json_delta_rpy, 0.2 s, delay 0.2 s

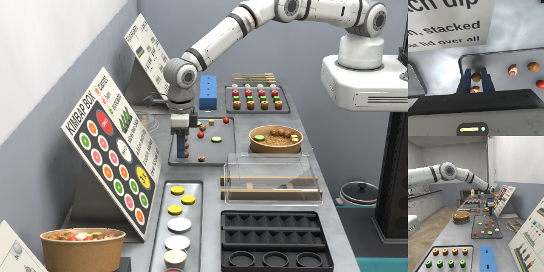R 647 464 31, 1 0 -100, -1 -100 0, 20. Base. Camera 558 1808 664, 2 -92 -40, -100 -2 0

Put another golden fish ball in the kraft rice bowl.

{"arm": {"position": {"x": -27.6, "y": -8.9, "z": 24.3}, "rotation": {"roll": -0.1, "pitch": 0.0, "yaw": 9.8}, "grip": 0.16}}
